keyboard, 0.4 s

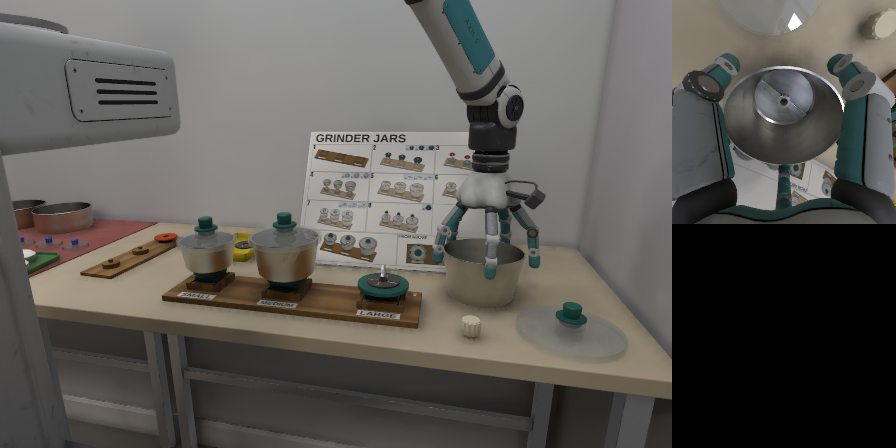R 260 264 728, 0 100 0, -88 0 48, 151, tips 0 -84 147, 79 -26 147, 48 67 147, -49 68 147, -81 -26 147. Base. Camera 346, 0 27 96, 100 1 0

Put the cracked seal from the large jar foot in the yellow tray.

> r6 x1 thumb 0 2 0 index -1 1 0 little 1 0 0
